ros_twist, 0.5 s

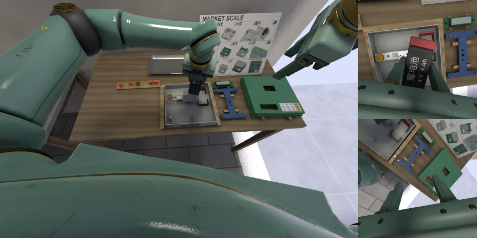R 437 -211 354, 34 2 -94, 88 -35 31, 62. L 511 6 182, 29 -2 -96, -9 -100 -1, 47. Base. Camera 124 12 565, 44 8 -90, 19 -98 0

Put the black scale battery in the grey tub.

right_twist: {linear: {x: 0.000, y: -0.001, z: 0.000}, angular: {x: 0.00, y: 0.00, z: 0.00}}
right_gripper: {position: 0.062}
left_twist: {linear: {x: 0.054, y: -0.087, z: -0.147}, angular: {x: -0.01, y: 0.00, z: 0.54}}
left_gripper: {position: 0.037}
cmd_vel: {linear: {x: 0.000, y: 0.000}, angular: {z: 0.000}}
